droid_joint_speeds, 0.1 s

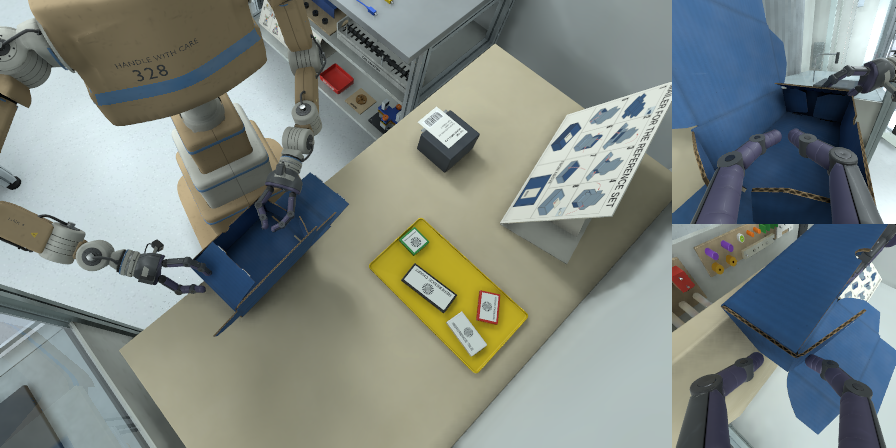R joints 70 53 -115 94 17 6 42, 498 -184 871, 58 73 -37, -17 55 82, 48, tips 0 -32 146, 0 33 147. L joints 2 11 -27 100 -19 -10 104, 450 20 874, 71 -69 -15, -70 -72 4, 7, tips 0 13 146, 0 -10 146. Torso joints 491. Base. Camera 873 -12 1860, -33 17 -93, 48 88 -1

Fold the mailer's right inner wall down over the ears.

[0.21, -0.06, -0.11, -0.09, -0.26, 0.20, -0.31, 0.73, 0.000, 0.000, 0.000, 0.000, -0.011, 0.000, 0.05, 0.03, 0.01, -0.03, -0.05, 0.00, 0.02, 1.00, 0.000, -0.047, -0.026, 0.000, 0.064, -0.042, 0.000, 0.000, 0.000, 0.00]
